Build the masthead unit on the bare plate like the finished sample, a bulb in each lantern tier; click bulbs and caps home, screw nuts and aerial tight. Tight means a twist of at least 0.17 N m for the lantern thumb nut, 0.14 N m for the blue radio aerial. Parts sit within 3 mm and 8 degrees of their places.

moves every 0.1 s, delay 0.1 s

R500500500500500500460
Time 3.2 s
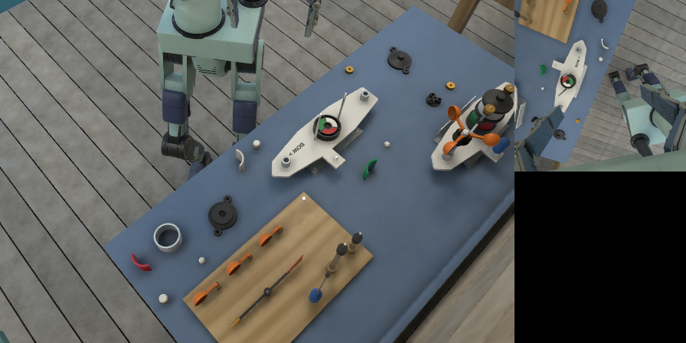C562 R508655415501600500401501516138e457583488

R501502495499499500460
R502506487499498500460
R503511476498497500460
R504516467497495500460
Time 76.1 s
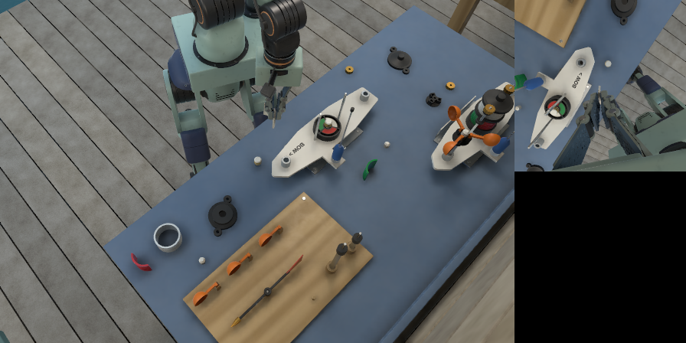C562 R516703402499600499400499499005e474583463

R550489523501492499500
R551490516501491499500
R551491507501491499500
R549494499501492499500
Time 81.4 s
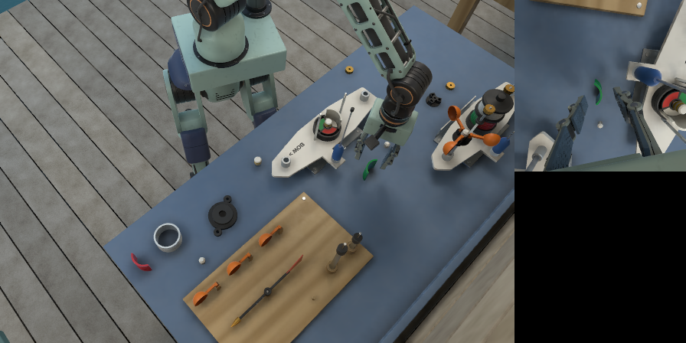C562 R573730382500600501410500543054e518602421

hold
hold
hold
R499506500500501500465
R499511499
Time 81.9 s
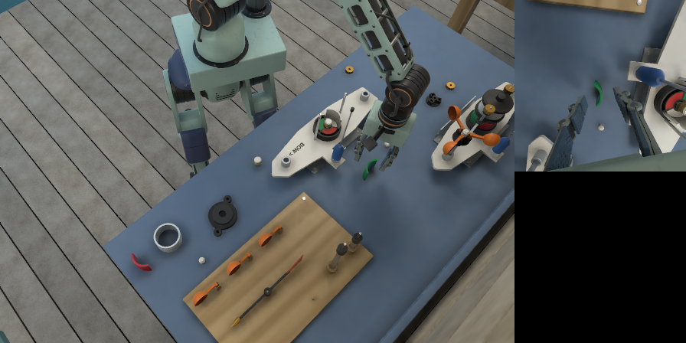C562 R573730382500600500410500544054e518603421

R499512499500501500500
R500509500
R500507500
R500506500
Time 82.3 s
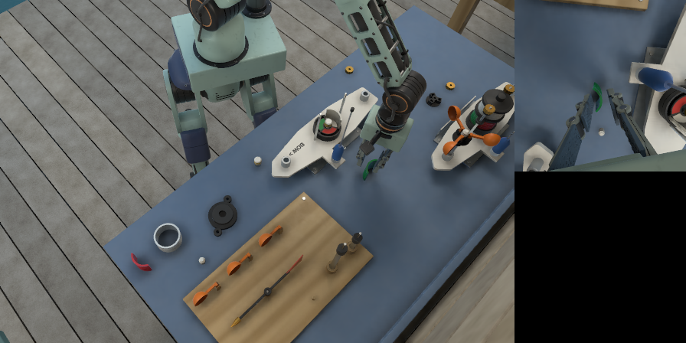C562 R573735382500600500411500545019e520605419

R500505500
hold
hold
R500500500500500499481
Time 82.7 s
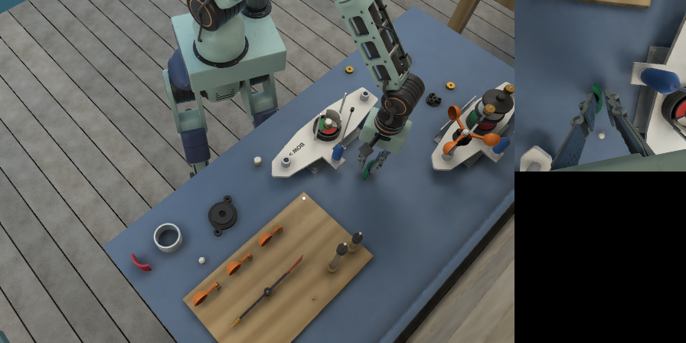C562 R573737382500600500411500545019e521605419

hold
R500500500500500500500
hold
hold
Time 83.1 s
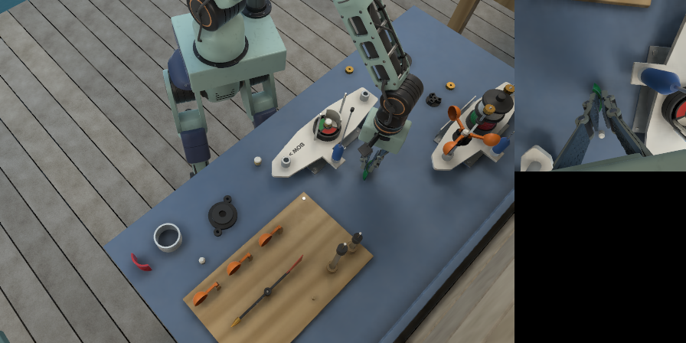C562 R573737382501600500411500545006e520605419

hold
hold
hold
R500491500500499500500
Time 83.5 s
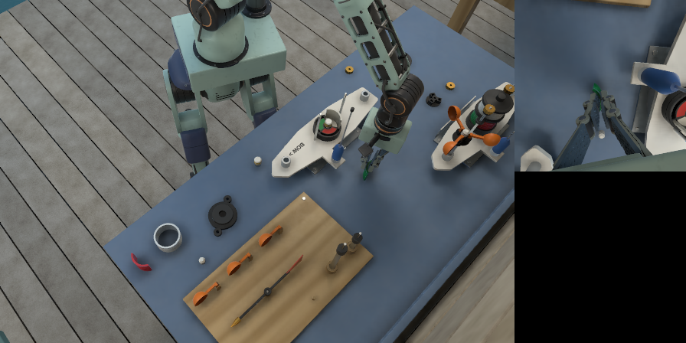C562 R573737382501600500411500545005e520605419

R499481500500498500500
R498469500500497500500
R498461501500496500500
R497455503500496500500
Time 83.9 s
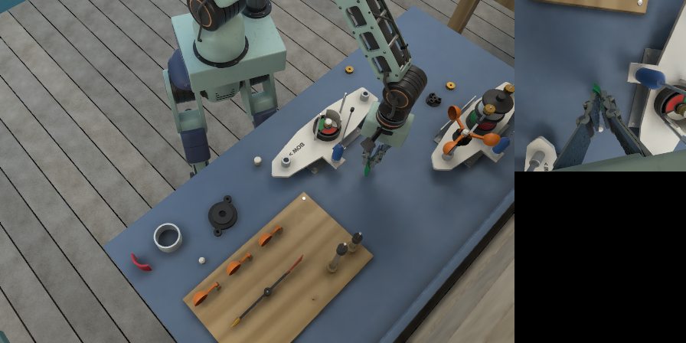C562 R572727381501600500409501542005e515600423

R495451504500495501500
R492449507500494501500
R488451510500495501500
R480458516501495501500
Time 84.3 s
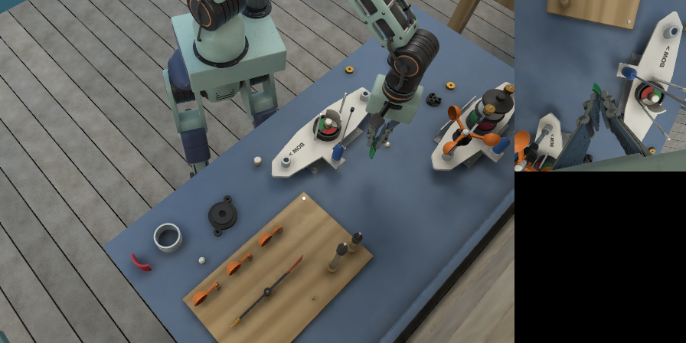C562 R569705384501600499406501534005e504592432

R473467521501495500500
R466483527500495500500
R463500531500495501500
R463513532501494501500
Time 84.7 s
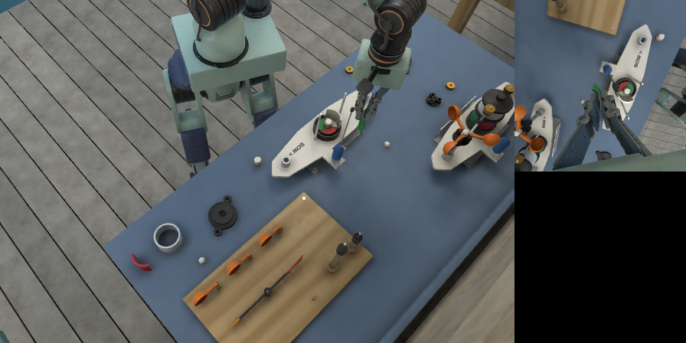C562 R559693392501600499404502528005e494586442

R464520529501494501500
R469523524501496501500
R478523518500497501500
R486522512500497500500
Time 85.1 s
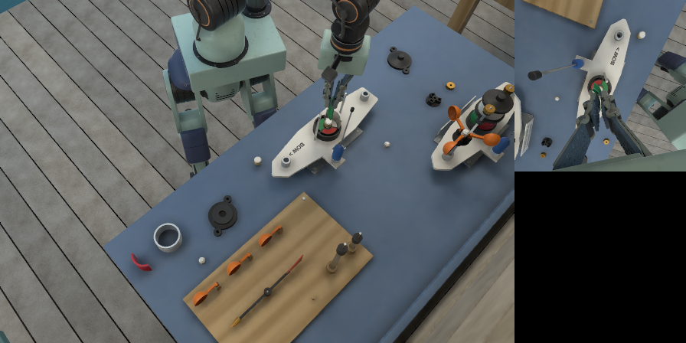C562 R543702406501600500402501520005e483583452

R493517506500498500500
R498509501
hold
hold
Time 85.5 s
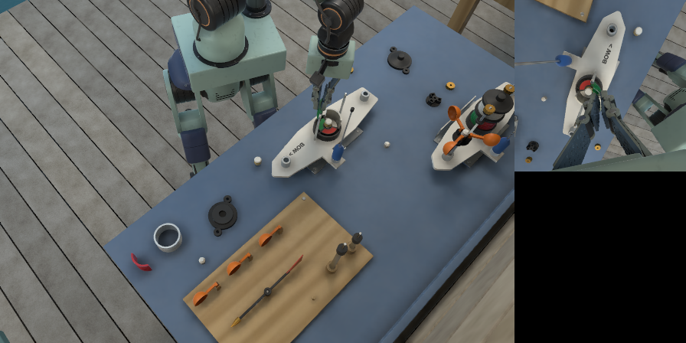C562 R540708409501600500402501517005e484584451

R500499500500499500500
hold
hold
R501504500501499500500
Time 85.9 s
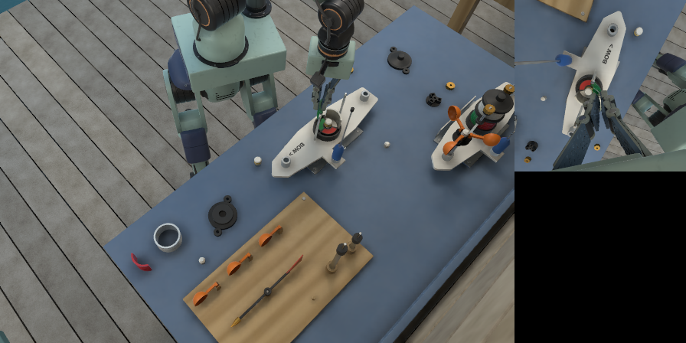C562 R540708409500600500401500516005e484584451

R502508500501498500500
R502512499
R501515500
R500517501
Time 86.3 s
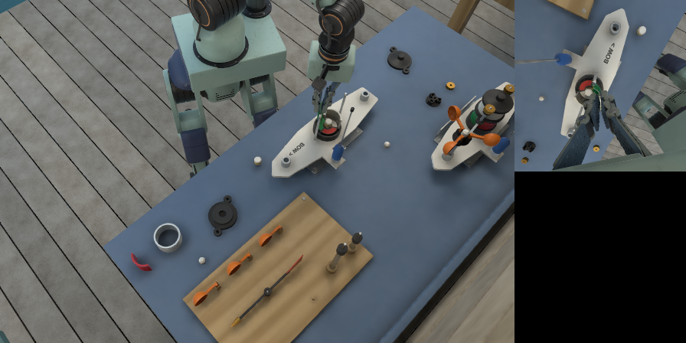C562 R541712409500600501401500515005e487584448

R500516500
R500512500
R500507500
R500505500
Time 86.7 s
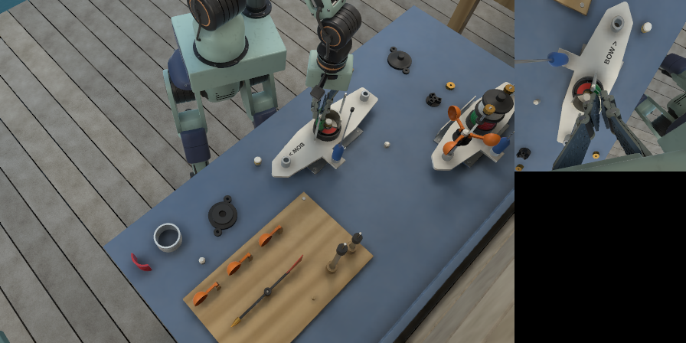C562 R541718409500600501401500515005e490585445

R500505500
R500506500
R500505500
R500503500
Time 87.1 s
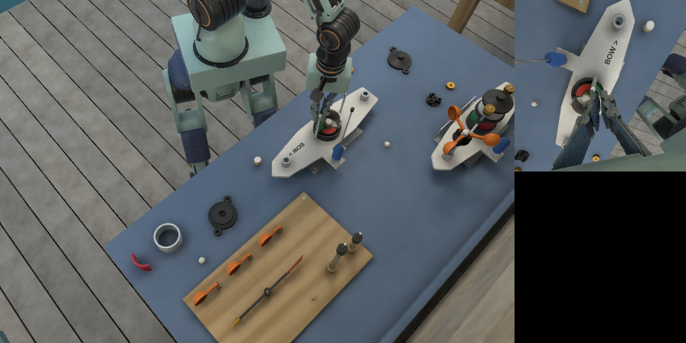C562 R541721409500600501401500515005e492586444

hold
hold
R500500500500499500510
R500500500500499500508
hold
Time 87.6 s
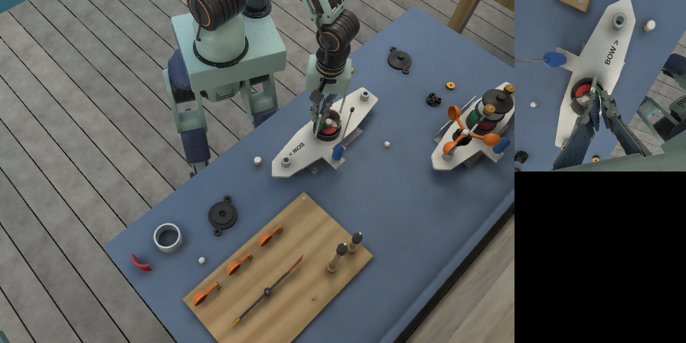C562 R541721409500600501401500514008e492586443

hold
hold
hold
R500496500
R500491500
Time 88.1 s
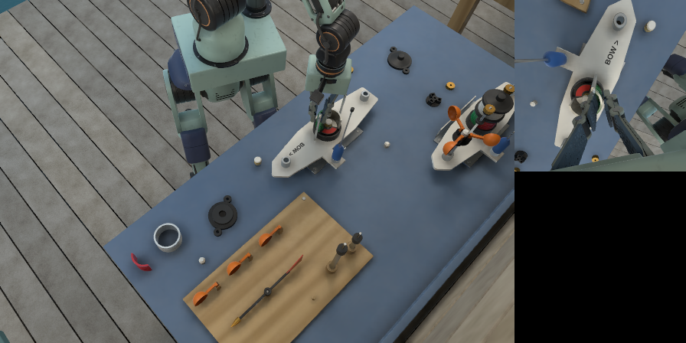C562 R541720409500600501401500514014e491585444

R500487500
R500484500
R499475500500498500500
R497463499500495500500
